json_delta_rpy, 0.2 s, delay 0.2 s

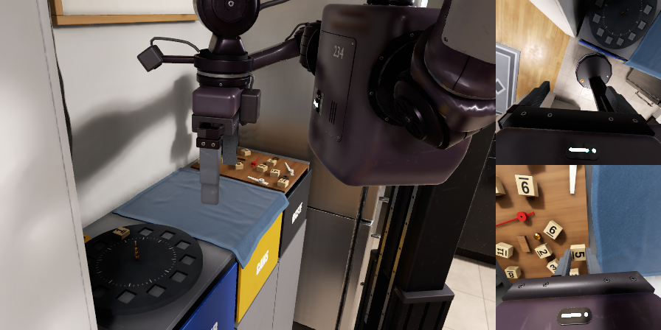R 271 -572 63, 0 0 -100, 58 81 0, 27. L 329 158 342, 0 0 -100, -28 -96 0, 110. Base. Camera 365 605 553, -14 -90 -40, -99 14 5

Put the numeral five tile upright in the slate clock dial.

{"right": {"position": {"x": 23.7, "y": 45.5, "z": 7.3}, "rotation": {"roll": 0.1, "pitch": 0.4, "yaw": -8.2}, "grip": 0.15}, "left": {"position": {"x": 0.4, "y": 0.2, "z": -0.1}}}
